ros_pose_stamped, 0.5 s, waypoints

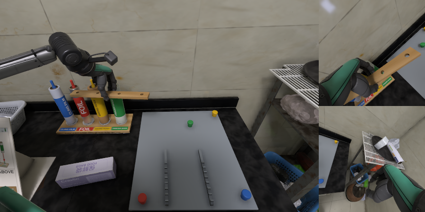R 394 -301 1131, 0 0 -100, 99 -14 0, 11, tips 14 28 124, 15 65 125, 7 44 74, -10 41 66, -22 39 60. L 476 401 1042, 0 0 -100, -97 -24 0, 27, tips 15 -25 124, 24 -67 125, 6 -67 125, -10 -43 55, -22 -42 51. Base. Head 23 34. Camera 117 35 1354, 71 33 -62, 40 -92 -3
right_pose: {position: {x: 0.3944, y: -0.3006, z: 1.1312}, orientation: {x: -0.755, y: -0.655, z: -0.002, w: 0.000}}
right_gripper: {position: 0.0113}
right_thumb: {thumb_x: 0.0144, thumb_y: 0.0281, thumb_z: 0.1239}
right_index: {index_x: 0.0150, index_y: 0.0650, index_z: 0.1252}
right_middle: {middle_x: 0.0066, middle_y: 0.0437, middle_z: 0.0737}
right_ring: {ring_x: -0.0098, ring_y: 0.0406, ring_z: 0.0661}
right_little: {little_x: -0.0216, little_y: 0.0387, little_z: 0.0599}
left_pose: {position: {x: 0.4758, y: 0.4010, z: 1.0421}, orientation: {x: 0.788, y: -0.615, z: 0.001, w: 0.002}}
left_gripper: {position: 0.0266}
left_thumb: {thumb_x: 0.0151, thumb_y: -0.0252, thumb_z: 0.1242}
left_index: {index_x: 0.0237, index_y: -0.0667, index_z: 0.1254}
left_middle: {middle_x: 0.0060, middle_y: -0.0669, middle_z: 0.1252}
left_ring: {ring_x: -0.0104, ring_y: -0.0432, ring_z: 0.0554}
left_little: {little_x: -0.0219, little_y: -0.0417, little_z: 0.0506}
base: {forward: 0.0000, left: 0.0000, turn_left: 0.000}
head: {pan: 0.409, tilt: 0.594}

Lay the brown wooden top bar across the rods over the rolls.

right_pose: {position: {x: 0.3946, y: -0.3007, z: 1.1311}, orientation: {x: -0.755, y: -0.655, z: -0.002, w: 0.000}}
right_gripper: {position: 0.0115}
right_thumb: {thumb_x: 0.0138, thumb_y: 0.0277, thumb_z: 0.1239}
right_index: {index_x: 0.0149, index_y: 0.0649, index_z: 0.1259}
right_middle: {middle_x: 0.0066, middle_y: 0.0441, middle_z: 0.0732}
right_ring: {ring_x: -0.0099, ring_y: 0.0406, ring_z: 0.0654}
right_little: {little_x: -0.0214, little_y: 0.0386, little_z: 0.0599}
left_pose: {position: {x: 0.4938, y: 0.5179, z: 1.0941}, orientation: {x: 0.821, y: -0.571, z: -0.002, w: 0.001}}
left_gripper: {position: 0.0116}
left_thumb: {thumb_x: 0.0165, thumb_y: -0.0463, thumb_z: 0.1177}
left_index: {index_x: 0.0228, index_y: -0.0551, index_z: 0.1224}
left_middle: {middle_x: 0.0056, middle_y: -0.0564, middle_z: 0.1212}
left_ring: {ring_x: -0.0106, ring_y: -0.0435, ring_z: 0.0552}
left_little: {little_x: -0.0215, little_y: -0.0417, little_z: 0.0506}
base: {forward: -0.0001, left: -0.0001, turn_left: 0.000}
